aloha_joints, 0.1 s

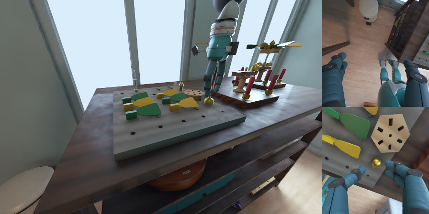R joints 88 110 -75 128 98 -72 112, 364 -387 74, -1 0 -100, 29 -96 -1, 43, tips 0 -30 146, 12 29 146, -12 30 147. L joints 114 74 -53 98 -72 115 -33, 472 243 299, 0 0 -100, 0 -100 0, 126, tips 0 75 145, 12 -74 147, -12 -74 147. Torso joints 409. Base. Head -35 25. Camera 175 -53 171, 74 -52 -42, -57 -82 0
[1.983, 1.287, -0.923, 1.713, -1.249, 2.005, -0.578, 1.00, 0.000, 0.075, 0.145, 0.012, -0.074, 0.147, -0.012, -0.074, 0.147, 1.533, 1.927, -1.300, 2.234, 1.716, -1.258, 1.958, 0.34, 0.000, -0.030, 0.146, 0.012, 0.029, 0.146, -0.012, 0.030, 0.147, 0.409, 0.000, 0.000, 0.000, -0.611, 0.437]

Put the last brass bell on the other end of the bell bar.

[1.983, 1.286, -0.923, 1.713, -1.249, 2.005, -0.578, 1.00, 0.000, 0.075, 0.145, 0.012, -0.074, 0.147, -0.012, -0.074, 0.147, 1.524, 1.922, -1.306, 2.234, 1.705, -1.246, 1.961, 0.33, 0.000, -0.028, 0.146, 0.012, 0.027, 0.146, -0.012, 0.027, 0.147, 0.409, 0.000, 0.000, 0.000, -0.609, 0.437]
